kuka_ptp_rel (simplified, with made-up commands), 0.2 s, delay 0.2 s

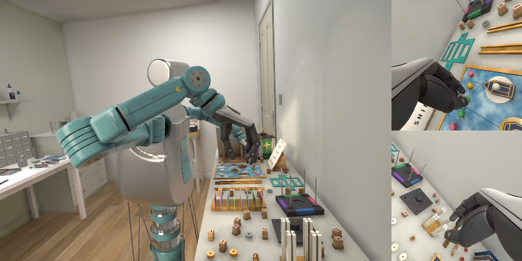R joints 90 103 -53 129 98 -76 20, 360 -400 334, 0 0 -100, 99 17 0, 19, tips 15 30 124, 22 65 126, 4 64 125. L joints 79 81 -95 112 78 -33 -1, 446 349 69, -1 1 -100, -83 55 2, 7, tips 15 -35 125, 21 -57 126, 4 -57 125. Torso joints 296. Base. Camera 337 -995 507, -15 98 -17, 99 13 -8

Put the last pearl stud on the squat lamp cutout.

R: PTP_REL {A1 -0.02, A2 -0.07, A3 0.00, A4 -0.04, A5 -0.04, A6 -0.01, A7 0.02}
R: GRIP(19.6)
L: PTP_REL {A1 -2.83, A2 5.01, A3 -1.79, A4 4.08, A5 -5.51, A6 3.87, A7 3.21}
L: GRIP(0.0)
